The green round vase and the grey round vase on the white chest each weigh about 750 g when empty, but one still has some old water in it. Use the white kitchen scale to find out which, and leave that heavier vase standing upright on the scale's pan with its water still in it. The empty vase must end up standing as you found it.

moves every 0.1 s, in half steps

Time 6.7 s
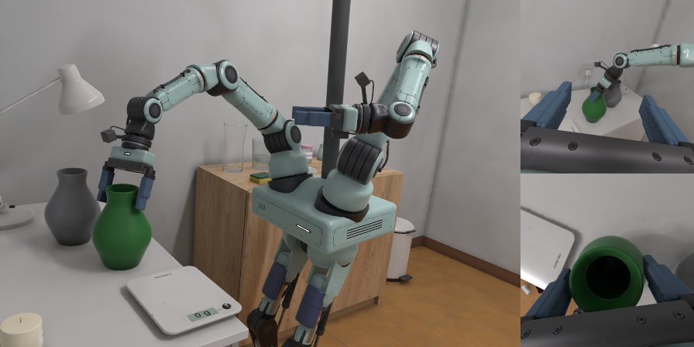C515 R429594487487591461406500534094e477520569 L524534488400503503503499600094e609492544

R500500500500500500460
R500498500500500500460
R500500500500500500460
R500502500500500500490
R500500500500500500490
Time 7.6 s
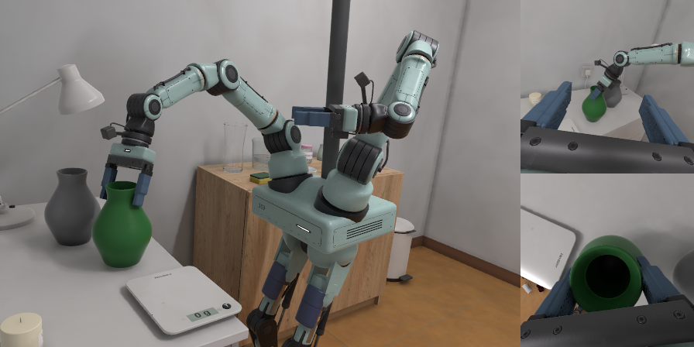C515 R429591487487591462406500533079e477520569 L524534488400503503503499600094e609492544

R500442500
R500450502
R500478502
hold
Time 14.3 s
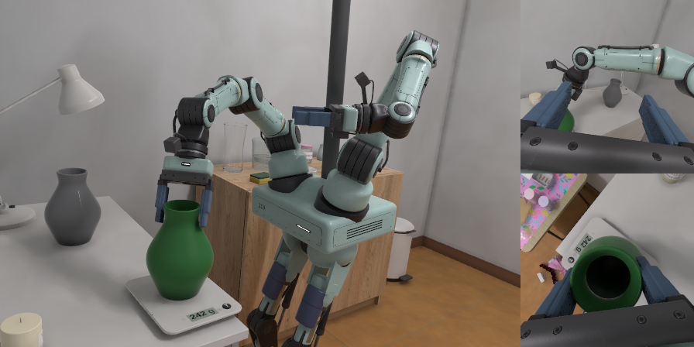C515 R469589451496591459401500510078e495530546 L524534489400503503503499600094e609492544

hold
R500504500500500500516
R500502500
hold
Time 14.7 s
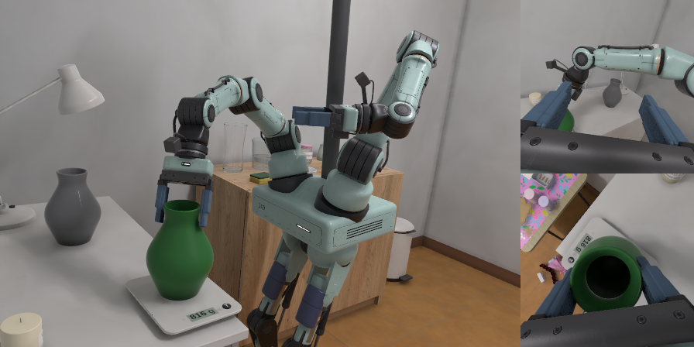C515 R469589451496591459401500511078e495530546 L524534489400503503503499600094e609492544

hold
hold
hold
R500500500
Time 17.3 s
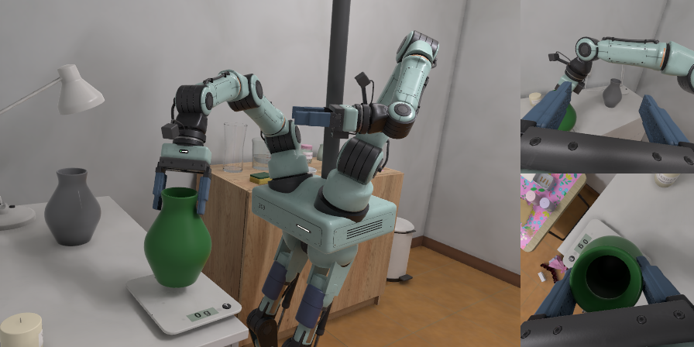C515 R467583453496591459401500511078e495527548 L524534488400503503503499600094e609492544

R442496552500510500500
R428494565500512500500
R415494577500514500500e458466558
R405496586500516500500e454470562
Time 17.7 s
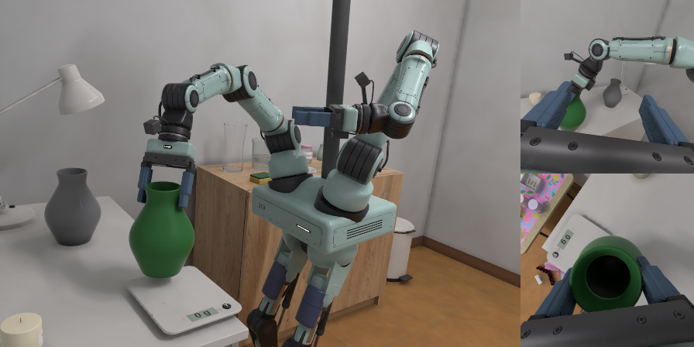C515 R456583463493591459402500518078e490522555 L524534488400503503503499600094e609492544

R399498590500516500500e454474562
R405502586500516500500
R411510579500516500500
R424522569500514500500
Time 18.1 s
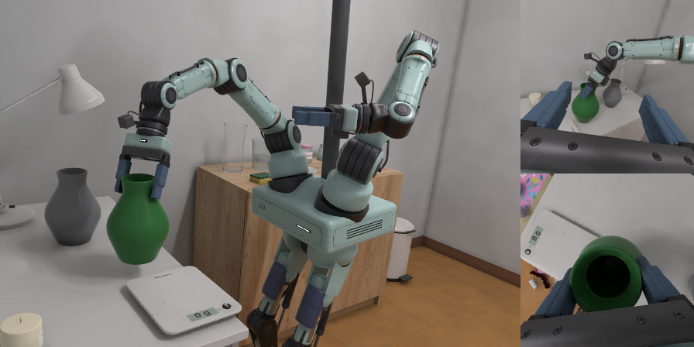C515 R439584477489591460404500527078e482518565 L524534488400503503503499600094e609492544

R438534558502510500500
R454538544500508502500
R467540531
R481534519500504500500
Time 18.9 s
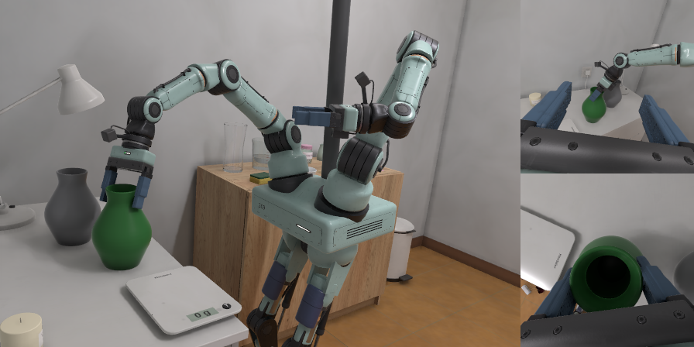C515 R429594487486591461406500533078e478520569 L524534489400503503503499600094e609492544

hold
hold
R500506500500500500516
R500502500
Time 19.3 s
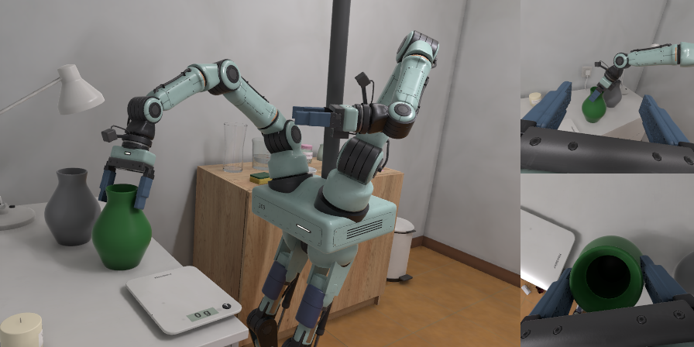C515 R429594487486591461406500533087e478520569 L524534489400503503503499600094e609492544

hold
hold
hold
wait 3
R502490502
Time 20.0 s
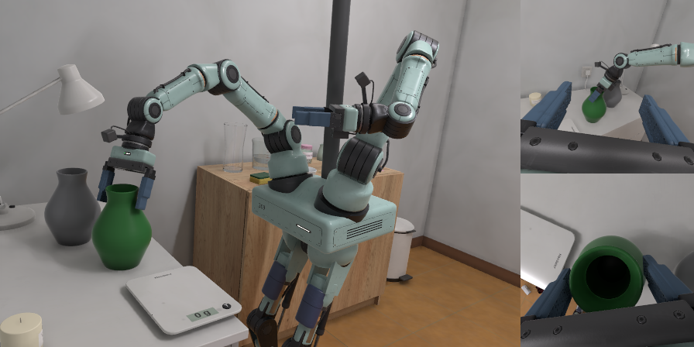C515 R429594487486591461406500533094e478520569 L524534489400503503503499600094e609492544

R502478506
R501454514
R497434526500502500500
R485416541502510500500
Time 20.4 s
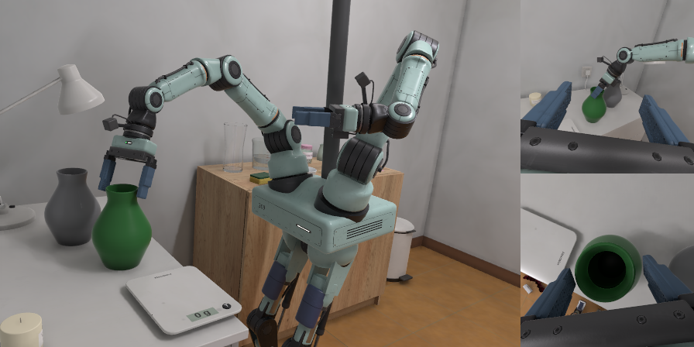C515 R429586489486591461406500534094e479517571 L524534488400503503503499600094e609492544

R472412551502518500500
R452422562502526500500
R434440566502530498500
R415464573502534498500
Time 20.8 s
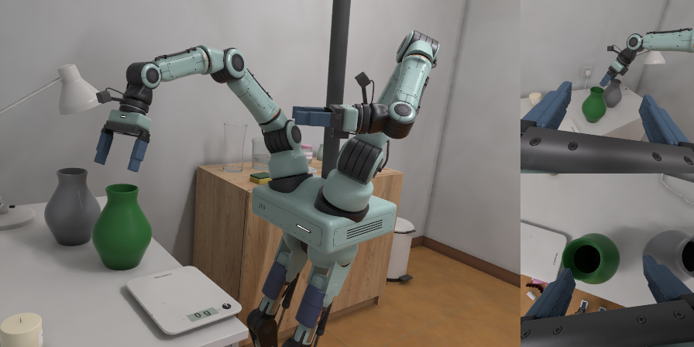C515 R421574500481592464412500547094e481511577 L524534489400503503503499600094e609492544

R401484576502536498500
R393500576502538500500e464528511
R393510572502536500500e458538506
R400518566502530500500
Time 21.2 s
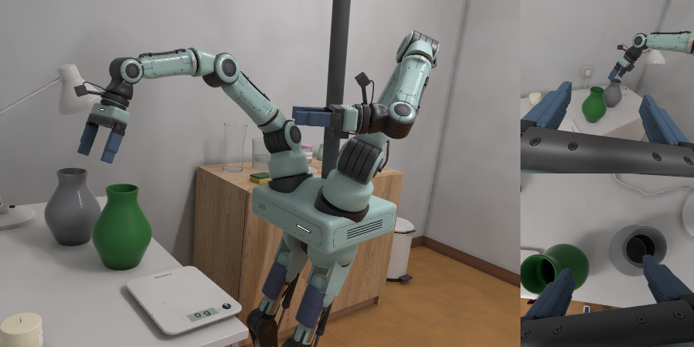C515 R403573513475592470424500565094e475515579 L524534489400503503503499600094e609492544

R414518555502524500500
R439520536502516500500
R461518521502510500500
R480512509500506500500
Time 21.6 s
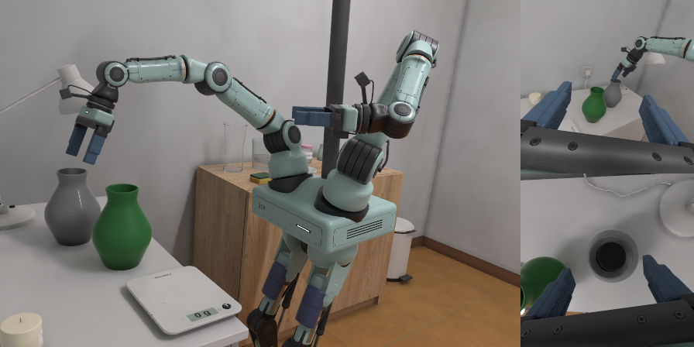C515 R393577519472592474431500572094e470522578 L524534489400503503503499600094e609492544

hold
hold
hold
R498512498
R494524496
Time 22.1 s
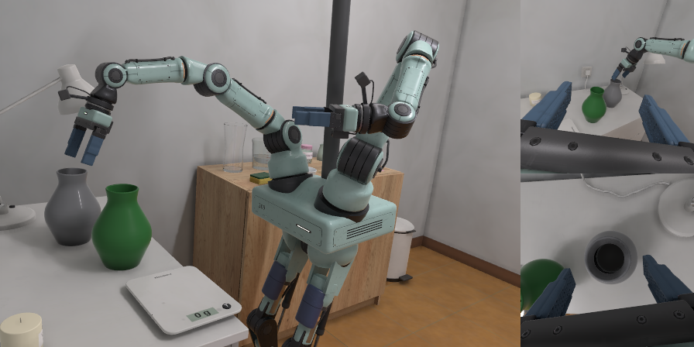C515 R392578519472592474431500573094e470522578 L524534489400503503503499600094e609492544

R490550490
R483568487
R483576485
R483568487
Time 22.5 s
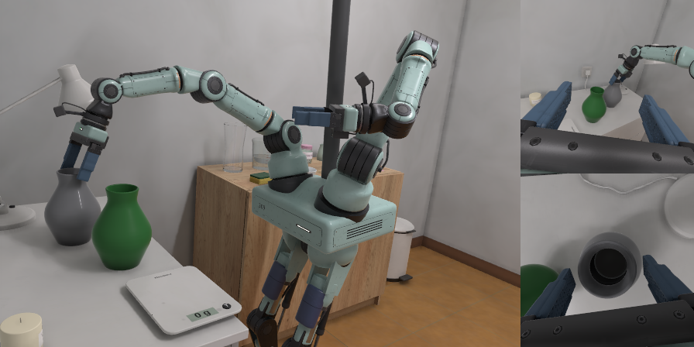C515 R389589517472592474431500573094e467528576 L524534489400503503503499600094e609492544

R488550490
R490536494
R494520496
hold
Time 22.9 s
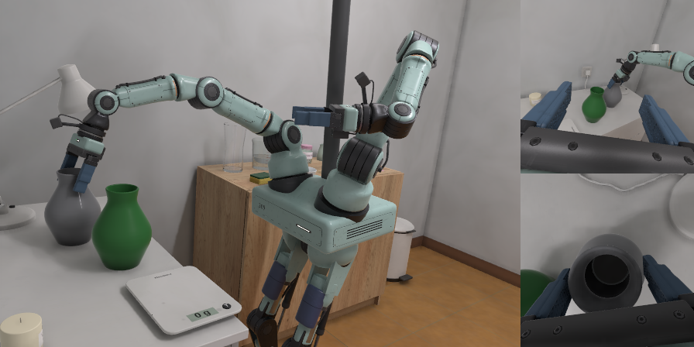C515 R388595516472592474431500573094e465532574 L524534489400503503503499600094e609492544

hold
R500500500500500500460
R500500500500500500460
R500500500500500500460
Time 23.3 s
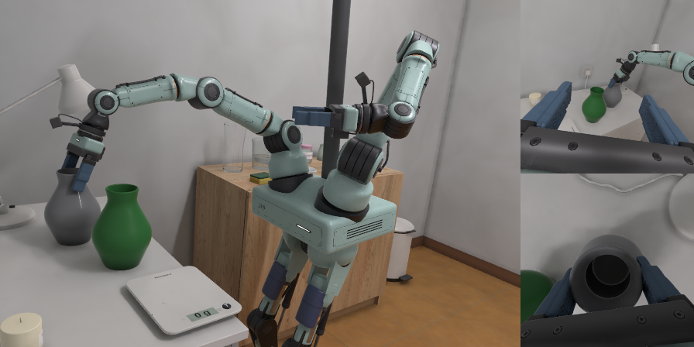C515 R388594516472592474431500573079e465532574 L524534489400503503503499600094e609492544

R500504500500500500490
R500502500500500500490
R500492500500500500490
R500480500
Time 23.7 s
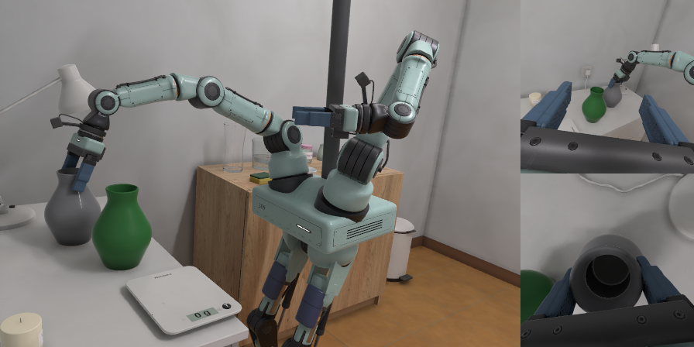C515 R388594516472592474431500573078e466532574 L524534489400503503503499600094e609492544

R500460500
R500442498
R500438498
R502446500
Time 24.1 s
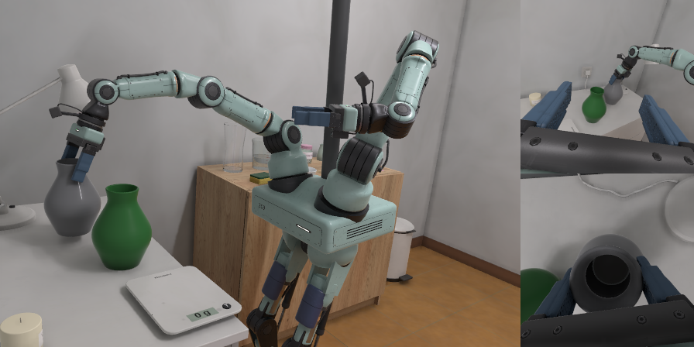C515 R388588516472592474431500573078e466532574 L524534488400503503503499600094e609492544

R500464502
hold
hold
hold
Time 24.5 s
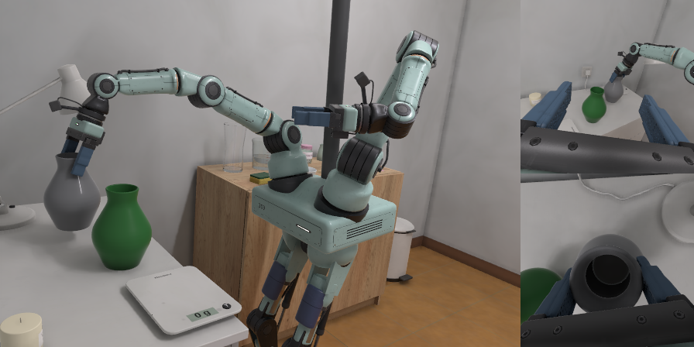C515 R388584516472592474431500573078e466531574 L524534488400503503503499600094e609492544

R508492502500498500500
R514490505
R528488511500496500500
R543486518500494500500
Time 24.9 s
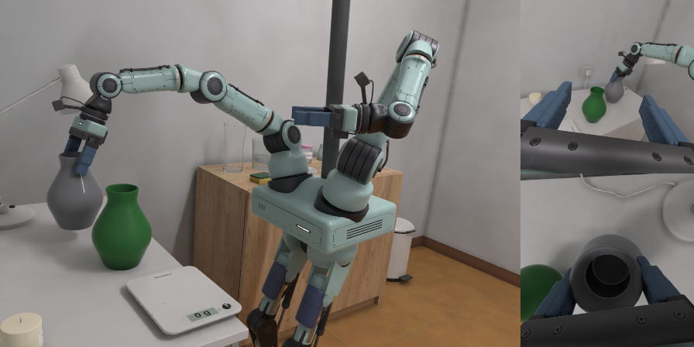C515 R390583517472592473430500572078e467528575 L524534488400503503503499600094e609492544

R563488524500490500500
R579490531500488500500e552410542
R597494536500484498500e565406540
R611494538500484498500e575410539
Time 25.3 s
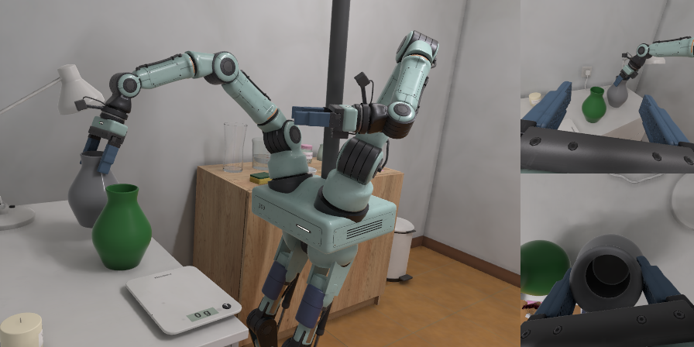C515 R404583521474592471425500566078e475513582 L524534488400503503503499600094e609492544

R621494538500482498500e578416541
R627494531500482500500
R631494521500482498500
R630494507500482500500e569448533
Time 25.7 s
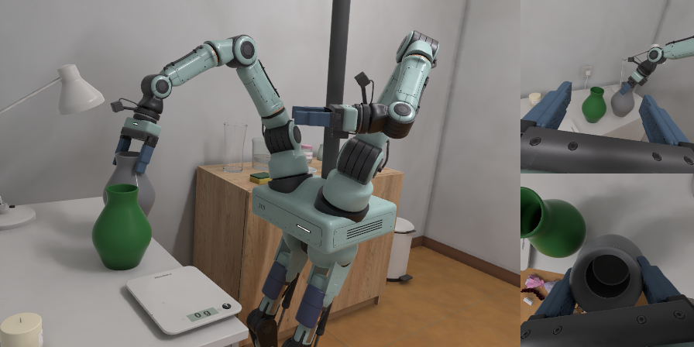C515 R425582526477592468419500558078e488500590 L524534489400503503503499600094e609492544

R630496491500480498500e571458513
R629496475502480500500e574464495
R625494457502480498500e569474481
R616494442500480500500e569482467
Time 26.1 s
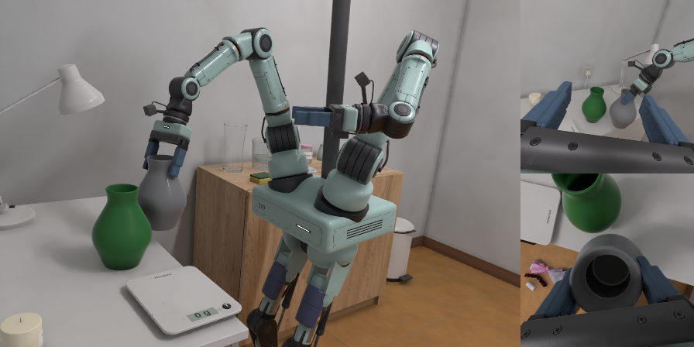C515 R446582521482592467412500548078e500493591 L524534489400503503503499600094e609492544

R605494426500480500500e560492456
R595496414500480500500e550502448
R582494401500482500500e536512441
R570496391500482500500
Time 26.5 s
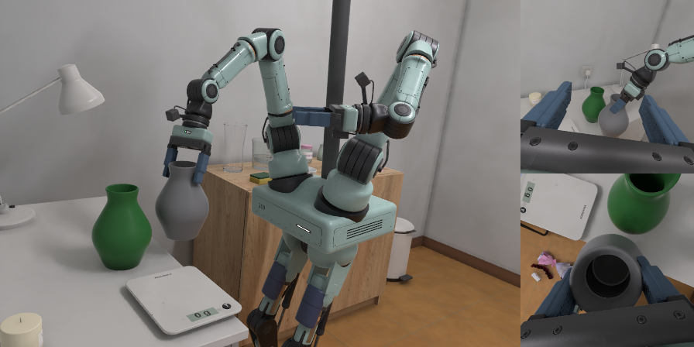C515 R460583509485593465408500539078e509493582 L524534488400503503503499600094e608492544

R556494384498480502500
R542494378498480502500
R527496373498480500500
R519496369500482500500
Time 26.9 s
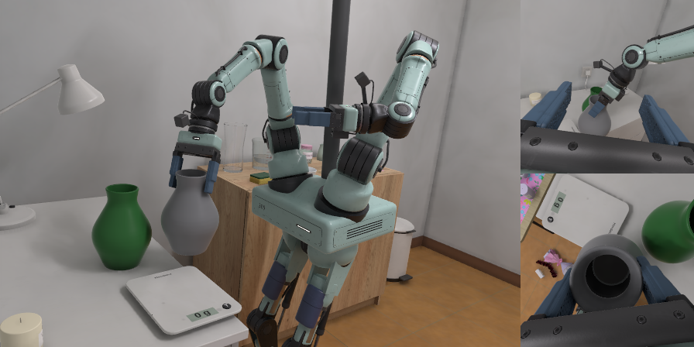C515 R469583486490593464404500527078e511499569 L524534488400503503503499600094e609492544

R509496370498482500500
R505494372498482502500
R502496382496482502500
R500500396498484502500
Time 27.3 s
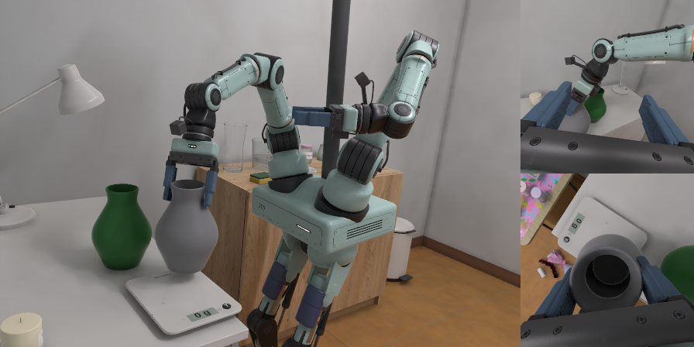C515 R470583465494593463401500517078e509513553 L524534488400503503503499600094e609492544

R499508414498488500500
R497516430498490500500
R498524450
R499526466
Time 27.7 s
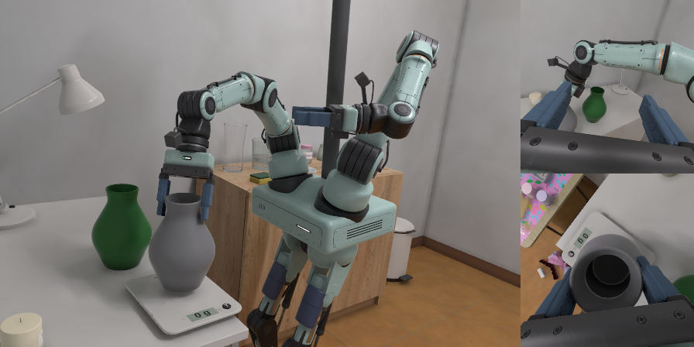C515 R470588453496593462401500511078e505527543 L524534488400503503503499600094e609492544

R499520482498498502500
R500514492
R502504498
hold
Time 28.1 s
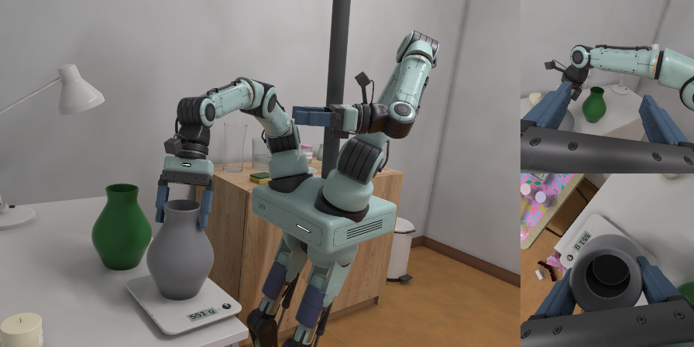C515 R469590451496592461401500510078e504531541 L524534489400503503503499600094e609492544

hold
hold
R500506500500500498516
R500504500
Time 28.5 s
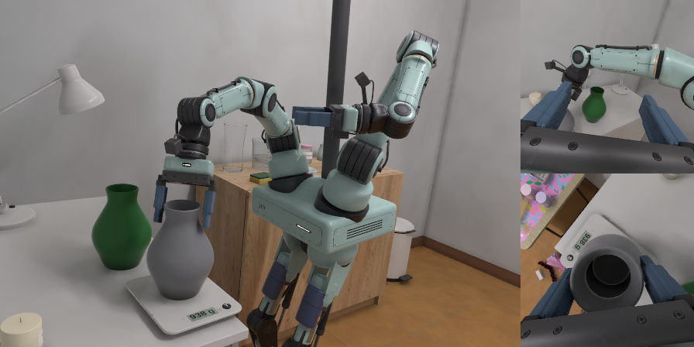C515 R470590451496592461401500510094e504530541 L524534489400503503503499600094e609492544

R500502500
hold
hold
hold
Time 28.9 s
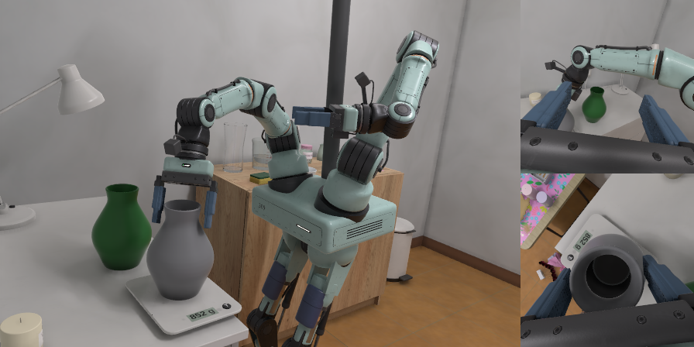C515 R470590451496592461401500510094e504531541 L524534489400503503503499600094e609492544

hold
hold
R500490502
R500476506
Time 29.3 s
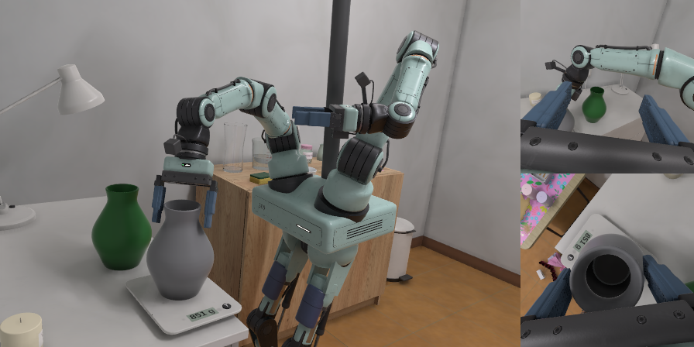C515 R470589451496592461401500510094e504531541 L524534489400503503503499600094e609492544

R501450514
R503430526
R504412546
R506408566
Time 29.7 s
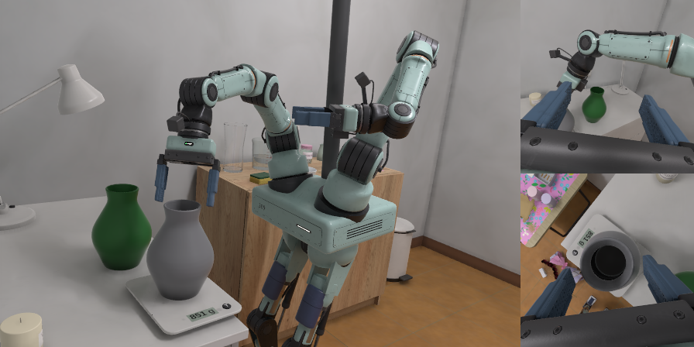C515 R470578456496592461401500510094e505524545 L524534488400503503503499600094e609492544

R507418590
R510434606
R512456610
R512470600502500500500
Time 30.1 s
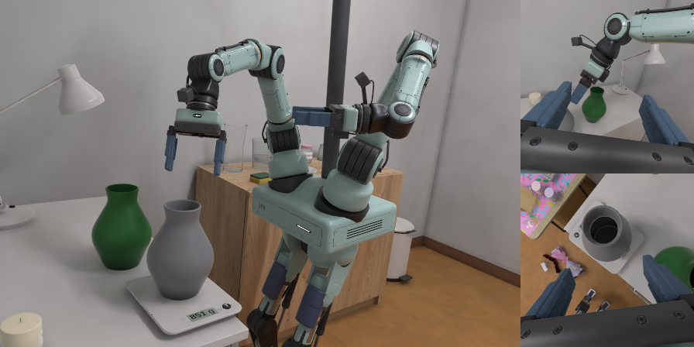C515 R472567473496592461401500510094e509506560 L524534489400503503503499600094e609492544

R509484576
R506490552
R501496528
hold
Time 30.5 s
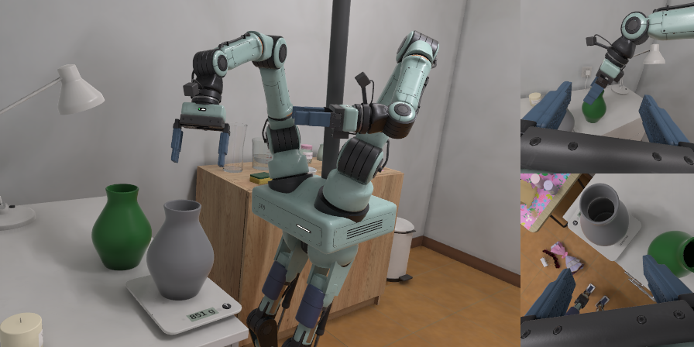C515 R473565482496592461401500510094e510499570 L524534489400503503503499600094e609492544

hold
hold
hold
hold
